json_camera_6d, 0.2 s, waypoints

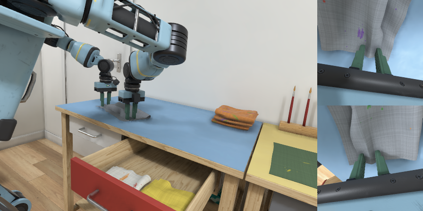R -128 50 874, -9 97 24, 77 -8 63, 24. L -295 -9 1058, -8 97 24, -76 9 -64, 24. Base. Camera 1058, 9 -97 -23
{"right": {"position": [-0.128, 0.050, 0.874], "rotation": [-0.633, -0.239, 0.736, 0.769, -0.084, 0.634], "gripper": 0.024}, "left": {"position": [-0.295, -0.009, 1.058], "rotation": [0.641, 0.235, -0.731, -0.763, 0.091, -0.640], "gripper": 0.024}, "base": [0.000, 0.000, 0.000]}

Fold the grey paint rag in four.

{"right": {"position": [-0.132, 0.053, 0.872], "rotation": [-0.633, -0.238, 0.737, 0.769, -0.081, 0.634], "gripper": 0.031}, "left": {"position": [-0.299, -0.007, 1.056], "rotation": [0.641, 0.236, -0.731, -0.762, 0.082, -0.642], "gripper": 0.031}, "base": [0.000, 0.000, 0.000]}
